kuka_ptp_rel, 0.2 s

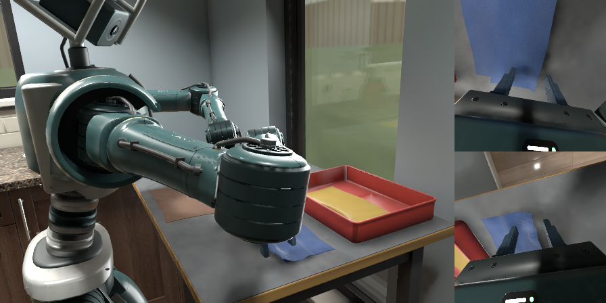R joints 80 72 -92 136 -106 82 -25, 330 -257 32, 11 -1 -99, -99 -2 -11, 52. L joints 86 2 -100 107 78 -83 17, 322 -72 16, 11 0 -99, -99 -2 -11, 58. Torso joints 421. Base. Camera 10 -812 406, 36 89 -27, 92 -39 -6

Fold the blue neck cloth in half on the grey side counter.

L: GRIP(50.0)
